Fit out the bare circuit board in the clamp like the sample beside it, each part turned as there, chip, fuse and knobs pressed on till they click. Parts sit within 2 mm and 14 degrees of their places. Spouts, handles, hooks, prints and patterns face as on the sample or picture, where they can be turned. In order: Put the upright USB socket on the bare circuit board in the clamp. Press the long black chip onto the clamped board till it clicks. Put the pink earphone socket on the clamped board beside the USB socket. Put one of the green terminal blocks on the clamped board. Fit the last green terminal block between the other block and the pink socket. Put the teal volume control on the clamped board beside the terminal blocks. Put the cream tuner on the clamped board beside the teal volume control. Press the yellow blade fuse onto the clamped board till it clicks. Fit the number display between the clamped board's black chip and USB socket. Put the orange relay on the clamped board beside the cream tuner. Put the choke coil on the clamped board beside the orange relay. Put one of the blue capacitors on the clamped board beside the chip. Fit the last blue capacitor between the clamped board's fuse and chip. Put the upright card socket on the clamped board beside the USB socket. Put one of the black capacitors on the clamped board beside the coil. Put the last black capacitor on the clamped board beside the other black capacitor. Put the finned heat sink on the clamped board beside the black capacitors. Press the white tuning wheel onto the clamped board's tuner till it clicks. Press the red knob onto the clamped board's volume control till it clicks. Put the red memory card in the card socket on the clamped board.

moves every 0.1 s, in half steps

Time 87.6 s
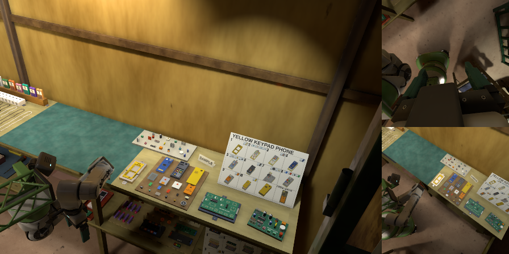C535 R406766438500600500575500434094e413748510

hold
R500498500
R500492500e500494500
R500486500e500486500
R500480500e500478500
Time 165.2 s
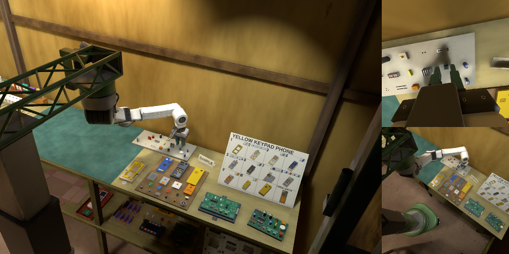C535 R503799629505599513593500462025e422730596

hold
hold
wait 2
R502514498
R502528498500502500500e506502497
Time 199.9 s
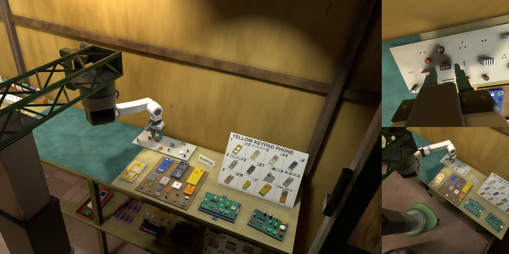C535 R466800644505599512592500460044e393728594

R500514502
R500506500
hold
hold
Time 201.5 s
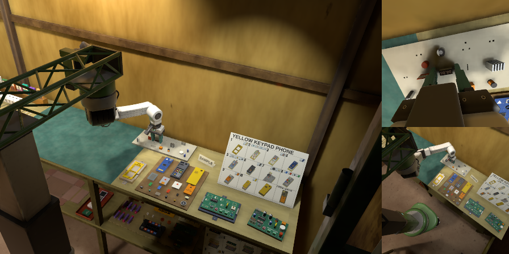C535 R466806645505599513592500460040e394730593

hold
hold
hold
hold
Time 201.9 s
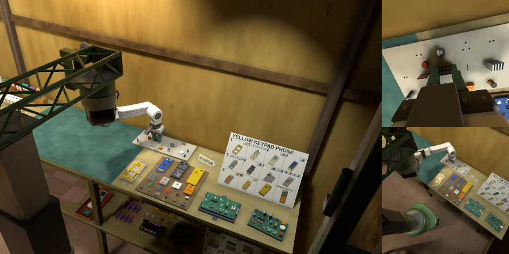C535 R466806645505599513592500460031e394730593

R500500498500500500495
hold
hold
hold
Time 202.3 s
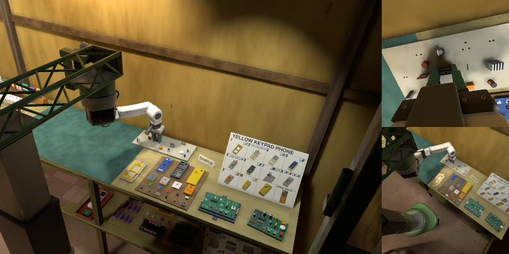C535 R466806644505599513592500460031e394730593

hold
R500480500500502500500
R500458498500506500500
R507442491500520500500
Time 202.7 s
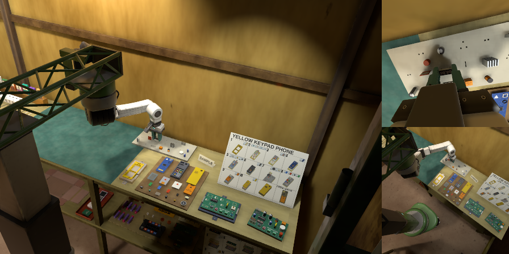C535 R466801644506599513590500457031e393729594

R514440477500532500500
R525450464500540500500e487474511
R532464451500540500500e495480510
R537480443500540500500e501490506
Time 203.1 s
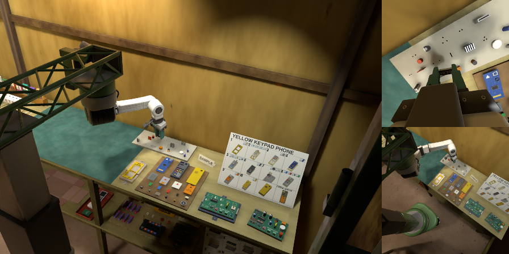C535 R470792637509599511577500437031e391724596

R539492439498540500500e508500505
R539498439500540500500e512502505
R542500437500540500500e516500505
R542500437500540500500
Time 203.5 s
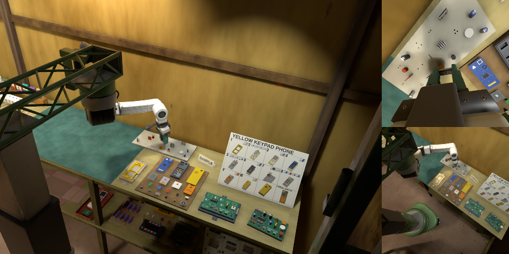C535 R478791624511599508556500417031e393724597

R539500439498538500500
R540500437498538500500
R540498437500540500500
R540498437500540500500
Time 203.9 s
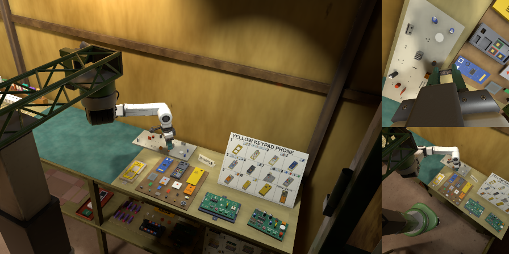C535 R488791610513599504526500404031e398724598

R539500439500540500500
R541500439500540500500e535494511
R539500439500540500500e539492511
R540500437500538500500e539496509
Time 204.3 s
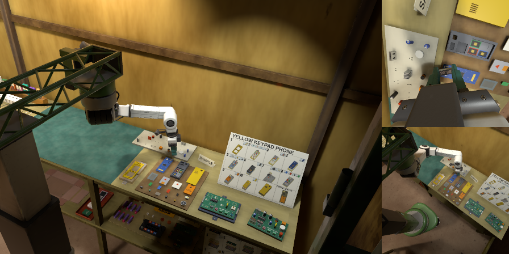C535 R495791599513599501501500400031e405723600

R540500437500538500500
R539498439500540500500
R537498439500540500500
R538500437498540500500
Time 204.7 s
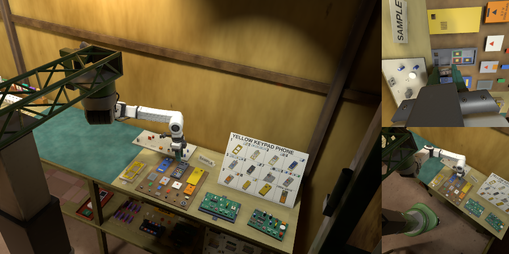C535 R504791584513599496469500405031e415723601

R538500437498540500500
R539500439500538500500
R539498439500538500500e558492499
R537498439500540500500e560490497
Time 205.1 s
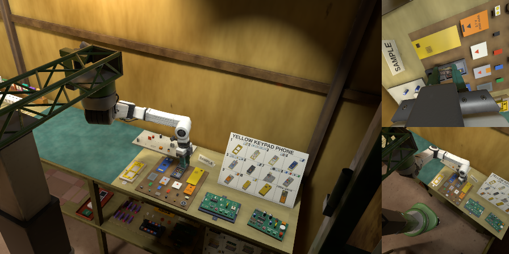C535 R512791571511599492443500418031e426722601

R537498439500540498500e561492495
R537500439500540498500
R537500439500538500500
R540500437500538500500
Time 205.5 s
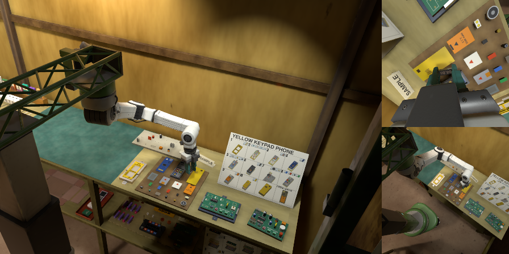C535 R520791558508599490422500437031e439721599

R540498437500540500500
R537498439500540500500
R537498439500540498500
R537500439500540498500
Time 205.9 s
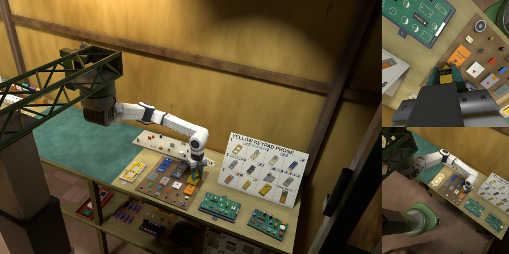C535 R528791545505599488407500462031e453720594

R537500439500538500500
R537500439500538500500e567486466
R539498439500540500500
R539498441500540498500
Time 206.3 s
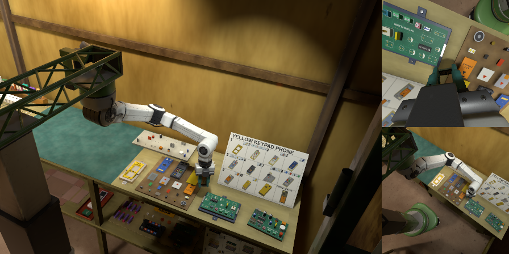C535 R535791534502599487401500487031e467718587

R537500439500540500500
R537502441500538500500
R535508441500538500500
R533520447500540498500
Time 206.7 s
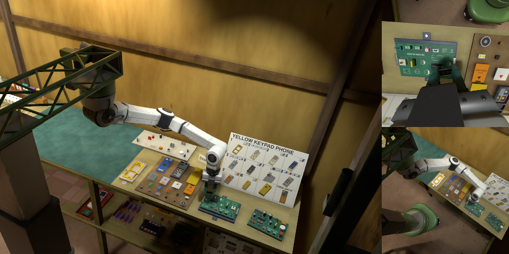C535 R544792520497599487402500519031e479717576

R528534452500538498500
R519542469500532500500
R509540485500522500500
R502528496500512500500
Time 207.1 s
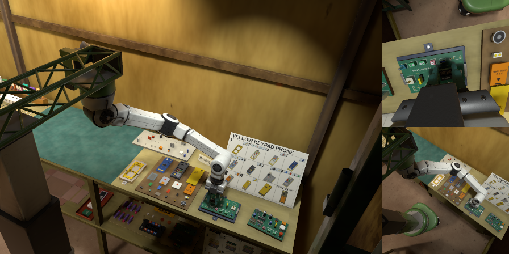C535 R547800514495599488407500538031e485719567

R500516500
hold
hold
hold
R500502500
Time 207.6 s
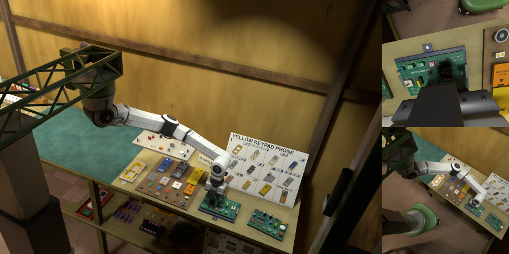C535 R547802514495599488408500540031e485720566

R500506500e502496500
R500510500
R500508500
R500506500
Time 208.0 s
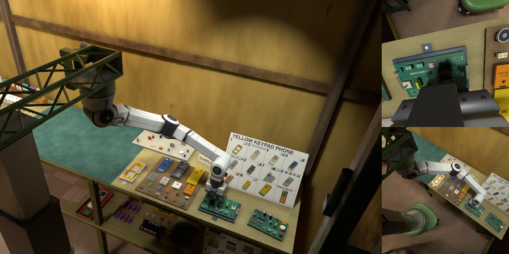C535 R547804514495599488408500540031e485720565

R500502500500500498500
hold
hold
R500500500500500500510
R500500500500500500504
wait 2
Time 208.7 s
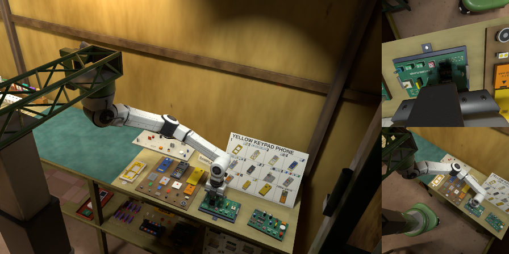C535 R548804514495599488408500540031e485720565

hold
hold
hold
hold
R498480500500498500500
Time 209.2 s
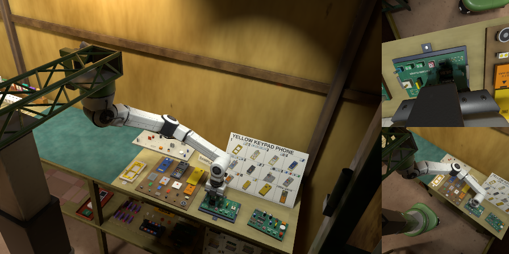C535 R548804514495599488408501540035e485720565

R496460504500494500492
R484448527500484500500
R467450551502474500500
R451466574502468500500e443486577
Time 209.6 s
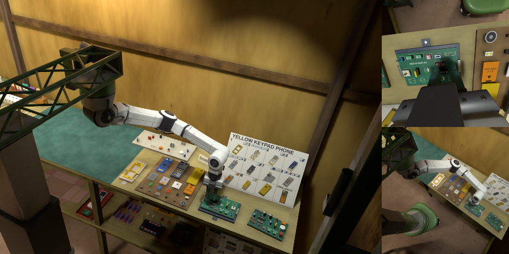C535 R544795520497599488404501529027e481717574

R443484583502466500500
R440496591504464500500
R438498591504464500500
R438500591504466500500
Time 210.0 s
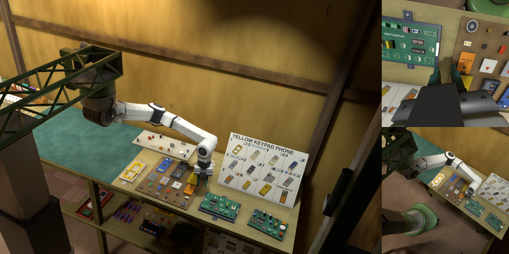C535 R532793538500600490400501504027e465717589

R438500591502466502500e413496553
R438500593502464502500e414494547
R440500593504464502500e412494541
R438500591504466502500e413496535
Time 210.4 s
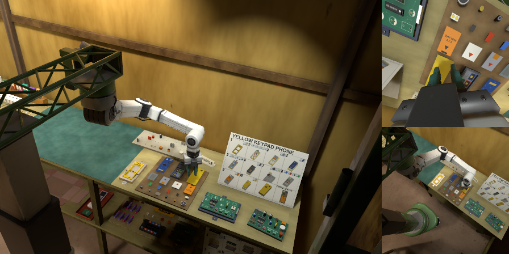C535 R519793558502600492402500478027e446717599

R438500591502466500500e413494529
R438500593502464500500
R438500591504464502500
R438500591504466502500
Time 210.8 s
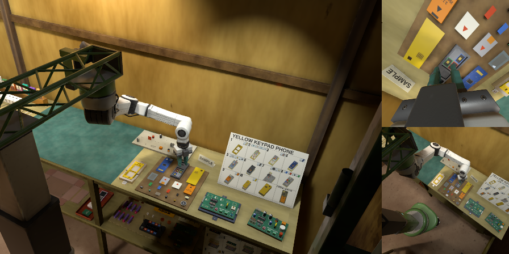C535 R508793575504600494410501457027e427716604

R438498591502466502500
R438498593502464502500
R438500593502464504500e435486504
R438500593504464504500e442484503
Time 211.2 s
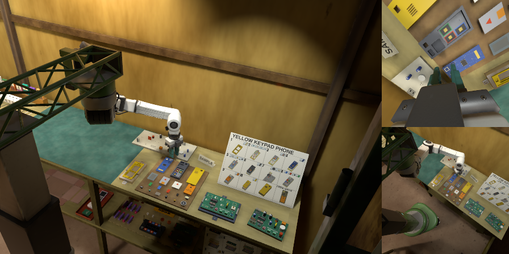C535 R493793596503600497426500433027e411714606

R438500591504466502500e444488499
R438500591502466502500e446492495
R440502589502466502500e454496494
R445512582502466502500e466500493
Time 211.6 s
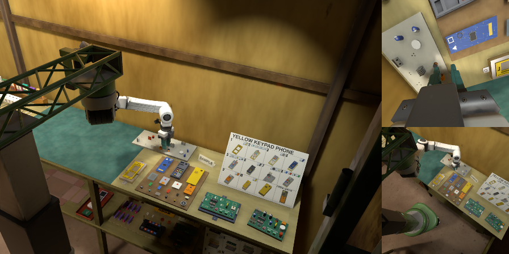C535 R480793616501600499445500416027e400712605

R452526568502470502500e478504494
R468534545502478502500e493514493
R484536523502486502500e501520492
R495526508e505514494
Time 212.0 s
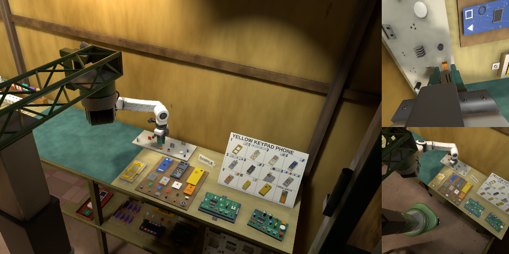C535 R473799626500600500460500408027e398715603

R500516500500498500500
hold
hold
hold
hold
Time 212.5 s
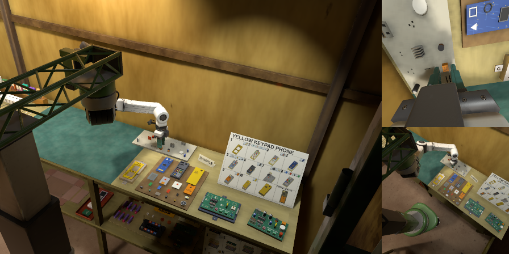C535 R473802626500600500461500408027e398716603

R500516500
R500530500
R500528498
R500514500
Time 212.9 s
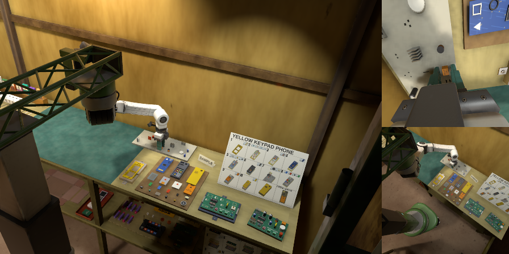C535 R473806626500600500461500408027e399718602

hold
hold
R500500500500502500484
hold
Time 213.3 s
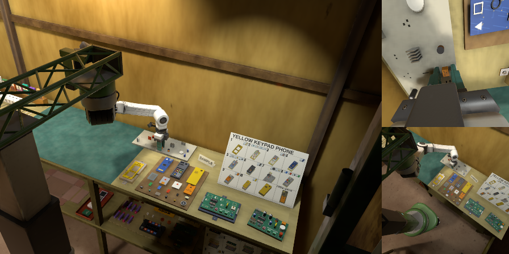C535 R473807626500600500461500408027e400718602

hold
hold
hold
hold
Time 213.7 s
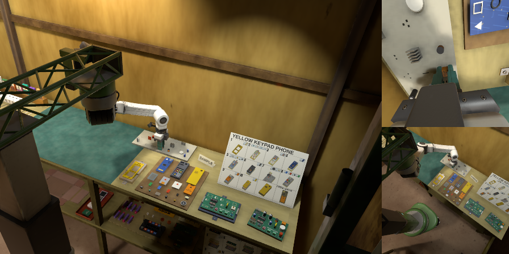C535 R473807626500600500460500408014e400718602

R500498498500500500495
hold
hold
hold
